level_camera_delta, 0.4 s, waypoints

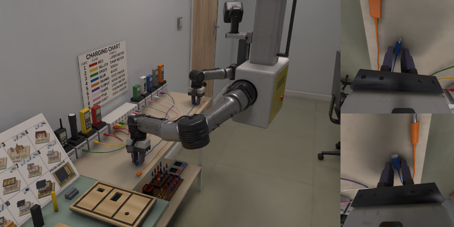R 164 750 1855, 0 100 -1, 91 -1 -42, 22. L -142 748 1175, -4 100 -8, -91 0 41, 22. Base. Camera 768, 0 41 91, 100 0 0

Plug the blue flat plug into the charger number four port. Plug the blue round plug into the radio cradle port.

R500505500501500500500 L500505500501500499500 B500500500
